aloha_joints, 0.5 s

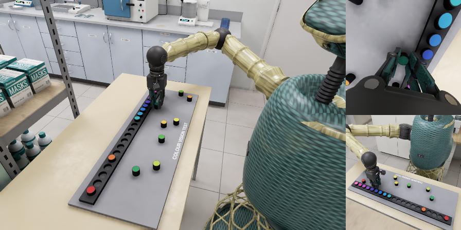R joints 105 50 86 118 102 92 -25, 632 -164 904, 0 0 -100, 100 6 0, 22. Torso joints 473. Camera 315 646 1486, 22 -77 -60, -95 -31 4
[1.836, 0.872, 1.494, 2.066, 1.781, 1.601, -0.442, 0.20, 0.473]

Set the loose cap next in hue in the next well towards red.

[1.868, 0.821, 1.526, 2.027, 1.829, 1.636, -0.423, 0.00, 0.472]
